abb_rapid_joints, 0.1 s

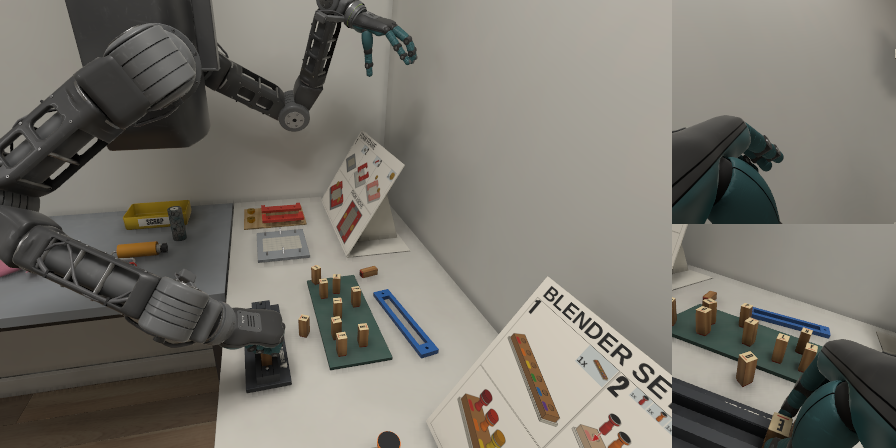R joints -59 3 38 125 80 -54 -44, 175 -384 50, 7 34 -94, 100 1 8, 6, tips 16 31 124, 16 58 126, 7 45 63, -10 43 55. L joints 54 14 -22 117 45 -98 -1, 529 55 497, 33 -10 -94, -60 74 -29, 96, tips 15 12 123, 21 -106 124, 4 -106 125, -13 -107 122. Torso joints 443. Base. Camera 190 -927 562, 19 88 -44, 98 -20 1
T_ROB_R: MoveAbsJ [-59.2,3.5,38.4,124.8,79.7,-53.7,-44.3], vmax, fine, tool0;
T_ROB_R: g_MoveTo 5.9;
T_ROB_R: Set_thumb [15.8,30.8,124.0];
T_ROB_R: Set_index [15.7,58.5,125.6];
T_ROB_R: Set_middle [6.8,44.9,62.7];
T_ROB_R: Set_ring [-9.9,43.2,55.4];
T_ROB_L: MoveAbsJ [53.5,13.8,-22.1,117.0,44.9,-98.4,-1.2], vmax, fine, tool0;
T_ROB_L: g_MoveTo 96.0;
T_ROB_L: Set_thumb [15.0,12.0,123.1];
T_ROB_L: Set_index [21.1,-105.7,124.2];
T_ROB_L: Set_middle [4.0,-106.2,125.3];
T_ROB_L: Set_ring [-12.6,-106.9,121.5];
Set_torso [442.6];
Set_base [0.0,0.0,0.0];

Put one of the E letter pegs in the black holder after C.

T_ROB_R: MoveAbsJ [-59.3,3.4,38.5,124.9,79.8,-53.7,-44.3], vmax, fine, tool0;
T_ROB_R: g_MoveTo 0.0;
T_ROB_R: Set_thumb [15.8,31.8,124.0];
T_ROB_R: Set_index [15.7,57.5,125.6];
T_ROB_R: Set_middle [6.7,44.9,62.7];
T_ROB_R: Set_ring [-9.8,42.4,55.9];
Set_base [-0.1,-0.1,0.0];
